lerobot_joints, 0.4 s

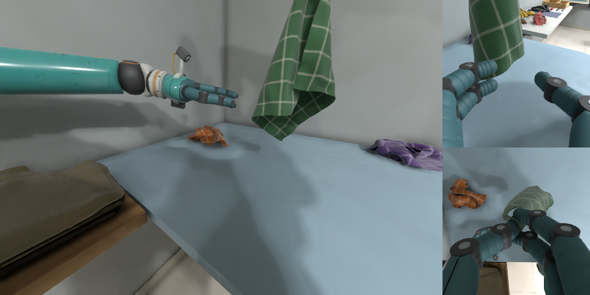R joints 155 50 -101 74 117 -89 172, 561 -86 404, 34 -2 -94, -47 -87 -16, 0, tips 0 -2 143, 12 5 148, -12 -5 144. L joints 69 61 -48 89 -31 51 -172, 535 59 148, 0 -98 -20, -100 0 0, 40, tips 0 29 145, 12 -28 146, -12 -28 146. Torso joints 424. Base. Head 10 22. Camera 193 16 174, 91 16 -38, 17 -98 0
{"right_j1.pos": 154.7, "right_j2.pos": 50.2, "right_j3.pos": -101.2, "right_j4.pos": 73.9, "right_j5.pos": 116.7, "right_j6.pos": -88.6, "right_j7.pos": 172.0, "right_grip.pos": 0, "right_thumb_x.pos": 0.0, "right_thumb_y.pos": -1.6, "right_thumb_z.pos": 143.5, "right_index_x.pos": 11.5, "right_index_y.pos": 4.8, "right_index_z.pos": 148.2, "right_middle_x.pos": -11.5, "right_middle_y.pos": -4.5, "right_middle_z.pos": 144.1, "left_j1.pos": 69.3, "left_j2.pos": 60.8, "left_j3.pos": -48.3, "left_j4.pos": 89.4, "left_j5.pos": -30.5, "left_j6.pos": 51.2, "left_j7.pos": -171.7, "left_grip.pos": 32, "left_thumb_x.pos": 0.0, "left_thumb_y.pos": 29.0, "left_thumb_z.pos": 145.4, "left_index_x.pos": 11.5, "left_index_y.pos": -28.4, "left_index_z.pos": 146.3, "left_middle_x.pos": -11.5, "left_middle_y.pos": -28.4, "left_middle_z.pos": 146.5, "t1.pos": 423.9, "forward.pos": 0.0, "left.pos": 0.0, "turn_left.pos": 0.0, "pan.pos": 10.0, "tilt.pos": 22.0}

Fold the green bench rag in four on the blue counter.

{"right_j1.pos": 154.8, "right_j2.pos": 50.3, "right_j3.pos": -101.2, "right_j4.pos": 74.0, "right_j5.pos": 116.7, "right_j6.pos": -88.6, "right_j7.pos": 172.1, "right_grip.pos": 0, "right_thumb_x.pos": 0.0, "right_thumb_y.pos": 22.0, "right_thumb_z.pos": 127.6, "right_index_x.pos": 11.5, "right_index_y.pos": -20.7, "right_index_z.pos": 133.2, "right_middle_x.pos": -11.5, "right_middle_y.pos": -20.6, "right_middle_z.pos": 134.0, "left_j1.pos": 68.1, "left_j2.pos": 61.9, "left_j3.pos": -47.8, "left_j4.pos": 92.7, "left_j5.pos": -30.8, "left_j6.pos": 47.4, "left_j7.pos": -170.8, "left_grip.pos": 31, "left_thumb_x.pos": 0.0, "left_thumb_y.pos": 27.0, "left_thumb_z.pos": 145.4, "left_index_x.pos": 11.5, "left_index_y.pos": -27.4, "left_index_z.pos": 146.3, "left_middle_x.pos": -11.5, "left_middle_y.pos": -27.4, "left_middle_z.pos": 146.5, "t1.pos": 423.8, "forward.pos": 0.0, "left.pos": 0.0, "turn_left.pos": 0.0, "pan.pos": 10.0, "tilt.pos": 22.0}
